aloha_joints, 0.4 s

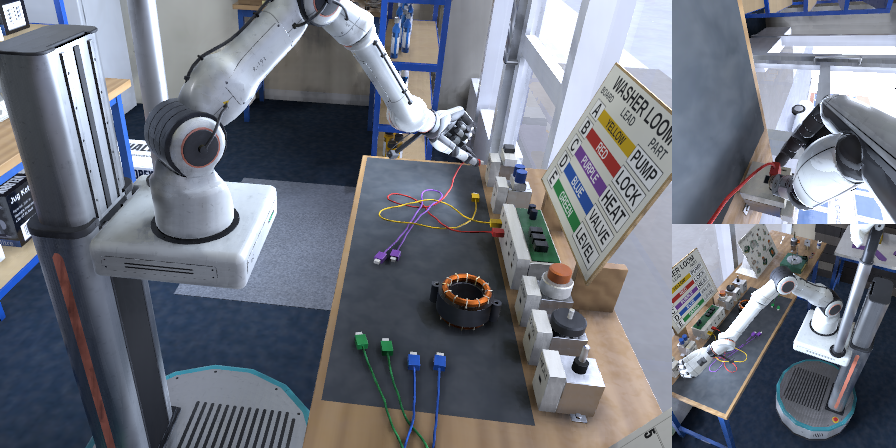R joints -45 45 95 10 -28 -58, 654 549 921, 80 2 -61, 1 100 5, 4, tips 19 47 177, 23 81 178, 10 64 89, -15 60 80, -31 59 73. Torso joints 573. Base. Camera 433 -894 1555, -9 85 -52, 99 12 3
[-0.793, 0.794, 1.659, 0.178, -0.482, -1.013, 0.03, 0.019, 0.047, 0.177, 0.023, 0.081, 0.178, 0.010, 0.064, 0.089, -0.015, 0.060, 0.080, -0.031, 0.059, 0.073, 0.573, 0.000, 0.000, 0.000]

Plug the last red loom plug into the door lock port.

[-0.800, 0.848, 1.632, 0.253, -0.537, -1.033, 0.00, 0.024, 0.077, 0.166, 0.027, 0.053, 0.166, 0.010, 0.064, 0.089, -0.014, 0.060, 0.080, -0.030, 0.059, 0.073, 0.574, 0.000, 0.000, 0.000]
